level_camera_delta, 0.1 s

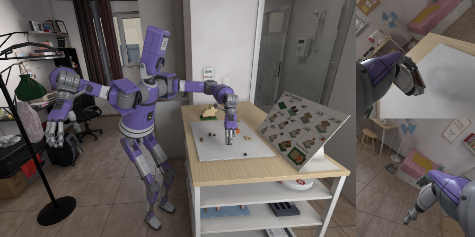R -434 288 591, 0 100 0, -7 0 -100, 96, tips 15 -12 123, 21 106 124, 4 106 125, -13 107 122. L 246 486 852, 1 100 0, 18 0 98, 57, tips 15 -13 125, 23 -85 125, 6 -84 125, -10 -40 60. Base. Camera 553, -2 38 93, 100 6 0

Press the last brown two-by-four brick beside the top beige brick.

R500499501500500500500t500500500 L503479554501497501485t503457487i498524497m500524494r500499498 B500500500
